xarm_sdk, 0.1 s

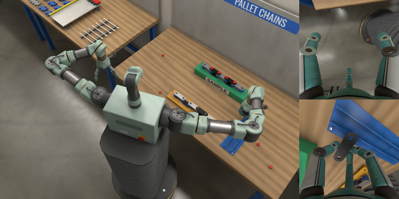R 393 -582 887, 1 -1 -100, -91 41 -1, 23, tips 0 -35 152, 7 8 148, -9 7 147. L 331 360 1009, 0 0 -100, 0 -100 0, 142, tips 0 82 147, 71 -41 147, -71 -41 147. Base. Camera -574 -346 2294, 51 23 -83, 35 -94 -4
right.set_servo_cartesian([392.8, -581.9, 887.5, -179.5, -0.2, -114.2])
right.set_gripper_position(135)
right.move_thumb(0.0, -35.3, 151.5)
right.move_index(7.3, 7.8, 147.6)
right.move_middle(-9.3, 7.4, 146.6)
left.set_servo_cartesian([331.2, 359.8, 1009.5, -180.0, 0.1, 0.0])
left.set_gripper_position(850)
left.move_thumb(0.0, 82.0, 146.6)
left.move_index(71.1, -41.0, 146.5)
left.move_middle(-71.1, -41.0, 146.5)
base.move(0.0, 0.0, 0.0)

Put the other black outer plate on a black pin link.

right.set_servo_cartesian([385.9, -518.2, 900.1, -179.8, -0.1, -114.2])
right.set_gripper_position(40)
right.move_thumb(0.0, -31.6, 151.2)
right.move_index(5.3, 1.8, 144.6)
right.move_middle(-8.3, 2.4, 145.6)
left.set_servo_cartesian([331.3, 359.8, 1009.4, -180.0, 0.1, 0.0])
base.move(0.0, -0.1, 0.0)
